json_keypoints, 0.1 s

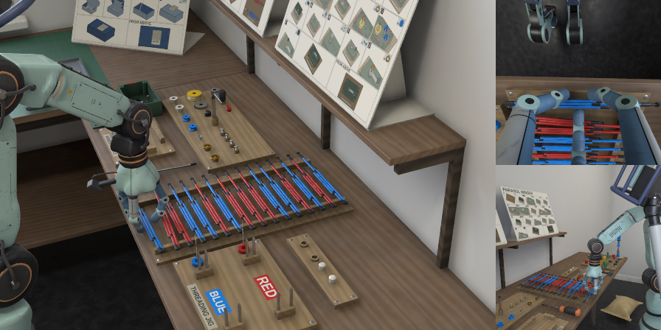R 291 132 23, 1 -1 -100, 47 88 0, 32, tips 0 -24 147, 21 12 146, -21 12 146. Base. Camera 73 -1149 952, 29 80 -53, 93 -36 -4
{"arm": {"points": [289.9, 132.6, 142.9, 278.8, 108.9, 22.9, 303.4, 155.0, 22.9], "thumb": [0.0, -23.9, 146.6], "index": [21.2, 12.0, 146.4], "middle": [-20.6, 12.3, 146.4]}, "base": [0.0, 0.0, 0.000]}

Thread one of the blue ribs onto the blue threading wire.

{"arm": {"points": [289.9, 132.7, 142.9, 280.3, 111.7, 22.9, 301.9, 152.2, 22.9], "thumb": [0.0, -18.9, 146.6], "index": [17.2, 10.0, 146.4], "middle": [-16.6, 9.3, 146.4]}, "base": [-0.1, -0.1, 0.000]}
